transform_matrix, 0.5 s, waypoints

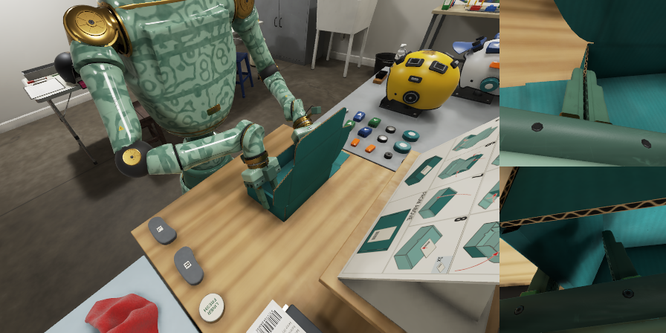R 491 -92 34, 47 -10 -88, 3 99 -10, 44. L 519 142 64, 85 -37 -37, -39 -92 2, 2. Base. Camera 769 -422 591, -53 49 -69, 72 69 -7
right matrix: -0.885 0.027 0.465 0.491 -0.022 0.995 -0.099 -0.092 -0.465 -0.098 -0.880 0.034; gripper: 0.044
left matrix: 0.353 -0.394 0.849 0.519 -0.127 -0.919 -0.374 0.142 0.927 0.024 -0.374 0.064; gripper: 0.002
base: 0.000 0.000 0.000

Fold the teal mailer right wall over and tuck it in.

right matrix: -0.886 0.037 0.462 0.488 -0.021 0.993 -0.119 -0.102 -0.463 -0.116 -0.879 0.026; gripper: 0.021
left matrix: 0.341 -0.391 0.855 0.519 -0.136 -0.920 -0.367 0.143 0.930 0.008 -0.367 0.056; gripper: 0.000
